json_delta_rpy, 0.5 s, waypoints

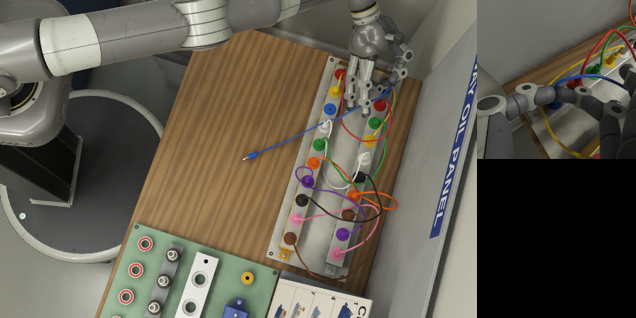R 848 159 60, 46 -62 -63, -77 -64 6, 0, tips 0 -13 158, 30 95 176, 0 7 160, -30 95 176. Base. Camera 543 -364 1408, -2 23 -97, 99 10 0

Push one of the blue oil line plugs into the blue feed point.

{"arm": {"position": {"x": -2.3, "y": 1.4, "z": -9.9}, "rotation": {"roll": 0.1, "pitch": 0.8, "yaw": 0.5}, "thumb": {"thumb_x": 0.0, "thumb_y": 9.3, "thumb_z": -5.2}, "index": {"index_x": 0.0, "index_y": 0.1, "index_z": -0.1}, "middle": {"middle_x": 0.0, "middle_y": -13.8, "middle_z": -8.4}, "ring": {"ring_x": 0.0, "ring_y": 0.1, "ring_z": -0.1}}, "base": {"forward": 0.1, "left": 0.0, "turn_left": 0.0}}
